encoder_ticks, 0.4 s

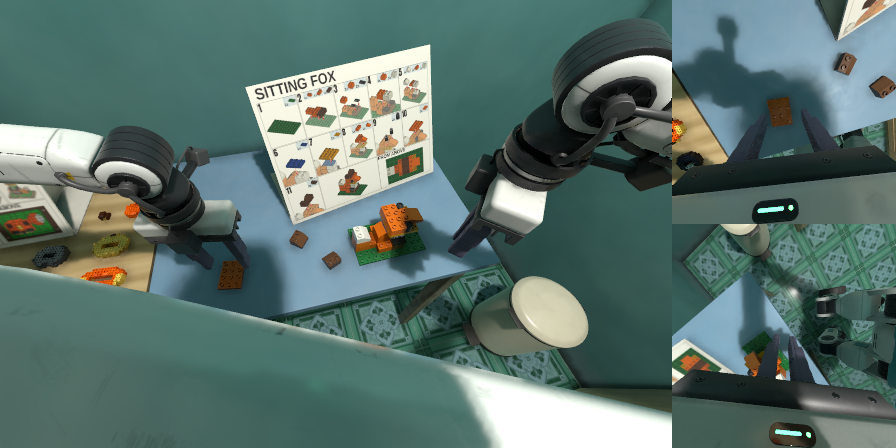R joints 85 42 -77 121 -89 100 7, 370 -145 154, 1 0 -100, -95 31 -1, 17. L joints 109 71 -126 139 -99 74 82, 292 268 60, 0 -1 -100, 24 -97 1, 64. Torso joints 313. Head 12 57. Camera 138 15 509, 53 11 -84, 21 -98 0
3011,2522,1172,3429,1037,3184,2132,17,3290,2853,618,3632,917,2884,2979,64,313,2184,2697

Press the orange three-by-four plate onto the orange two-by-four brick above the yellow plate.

3022,2698,1220,3585,1117,3200,2122,17,3241,2875,632,3636,877,2887,2979,64,313,2184,2697
